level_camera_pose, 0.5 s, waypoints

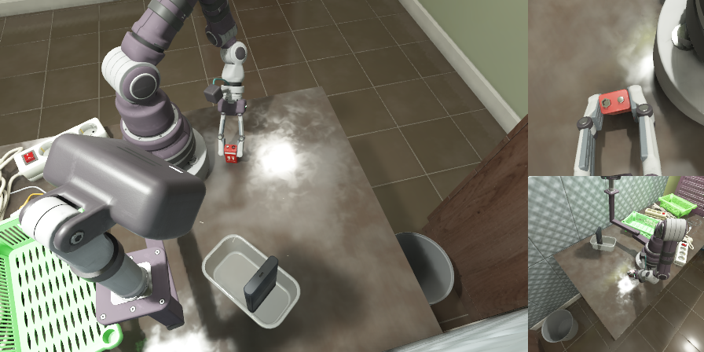R -70 574 426, -6 77 -64, -100 0 10, 25. Camera 1363, 0 85 53, 100 0 0
R483644356494577436400500510025

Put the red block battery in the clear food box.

R484634352491577437401500514000
